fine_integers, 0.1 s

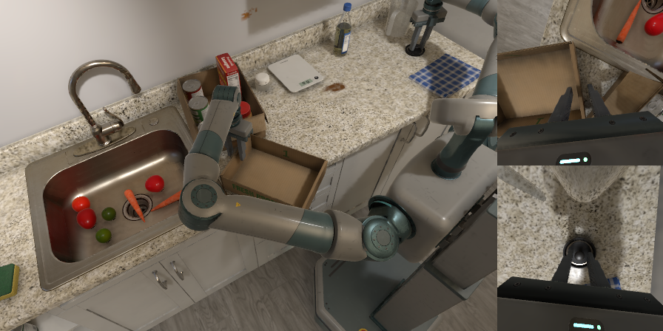R 534 -732 177, 0 0 -100, -50 -86 0, 34. L 587 274 222, 0 0 -100, 93 37 0, 38. Base. Camera -27 635 1113, 49 -33 -81, -64 -77 -8
53365,-73232,17745,-30315,8169,28,3449,58660,27396,22163,-17582,-25990,-8,3801,0,0,0

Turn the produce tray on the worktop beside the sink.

53352,-73138,17116,-30318,8172,26,3449,58502,27525,19382,-17591,-26063,-67,2401,-23,16,3
